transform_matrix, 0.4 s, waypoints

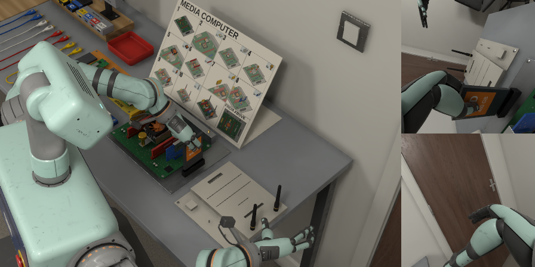R 440 -177 257, 72 60 -34, 67 -74 11, 81, tips 13 -10 103, 18 89 104, 3 90 105. L 438 246 107, 43 4 -90, -23 97 -7, 2, tips 13 -31 104, 17 -46 105, 4 -46 105. Base. Camera -85 -733 1306, 34 61 -72, 88 -48 1
right matrix: 0.185 0.668 0.721 0.440 0.312 -0.735 0.601 -0.177 0.932 0.114 -0.344 0.257; gripper: 0.081; thumb: 0.013 -0.010 0.103; index: 0.018 0.089 0.104; middle: 0.003 0.090 0.105
left matrix: -0.873 -0.232 0.429 0.438 -0.238 0.970 0.040 0.246 -0.425 -0.067 -0.903 0.107; gripper: 0.002; thumb: 0.013 -0.031 0.104; index: 0.017 -0.046 0.105; middle: 0.004 -0.046 0.105
base: 0.000 0.000 0.000

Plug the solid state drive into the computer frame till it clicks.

right matrix: 0.184 0.668 0.721 0.439 0.312 -0.736 0.602 -0.177 0.932 0.114 -0.343 0.257
left matrix: -0.879 -0.207 0.430 0.439 -0.207 0.977 0.047 0.246 -0.430 -0.048 -0.902 0.097; gripper: 0.000; thumb: 0.014 -0.042 0.100; index: 0.017 -0.040 0.103; middle: 0.004 -0.042 0.103
